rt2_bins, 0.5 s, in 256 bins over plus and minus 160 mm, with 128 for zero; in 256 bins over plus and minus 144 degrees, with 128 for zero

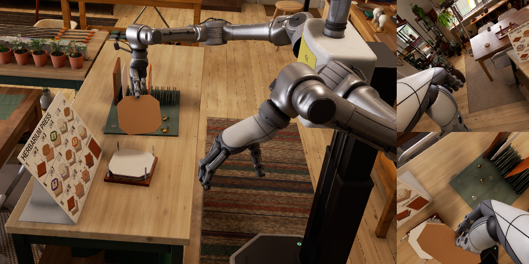R 694 -180 239, -17 76 -63, 14 -61 -78, 0, tips 17 43 135, 26 58 136, 7 58 135, -11 47 60. L 403 615 513, 0 -1 -100, -97 -26 0, 104, tips 9 10 133, 25 -112 135, 6 -113 135, -11 -113 131. Base. Camera 507 1358 1107, -3 -83 -55, -100 0 6

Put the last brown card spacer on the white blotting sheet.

0 126 189 79 139 130 113 255 128 128 128 128 128 128 128 128 128 128 128 128 128 128 128 128 128 128 0 128 128 128 128 128 128 128 128 128 128 128 128 128 128 128
